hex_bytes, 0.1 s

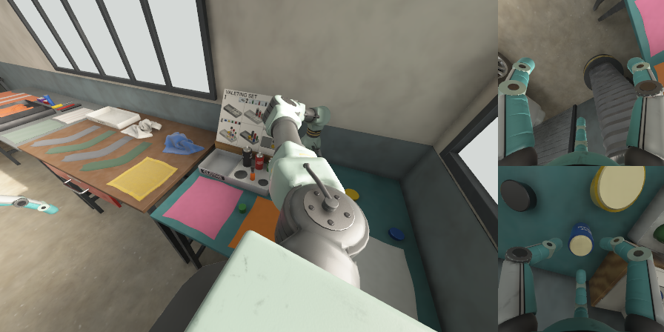R 292 551 658, 0 100 0, -84 0 55, 66, tips 0 -41 146, 35 20 147, -36 21 146. L -478 317 136, 0 100 0, 50 0 87, 142, tips 0 82 147, 71 -41 147, -71 -41 147. Base. Head -60 42. Camera 664, 0 67 74, 100 0 0

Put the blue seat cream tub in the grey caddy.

7FF80087E800800800894800800800800800800800800800800800800800800800000800800800800800800800800800800800800800800
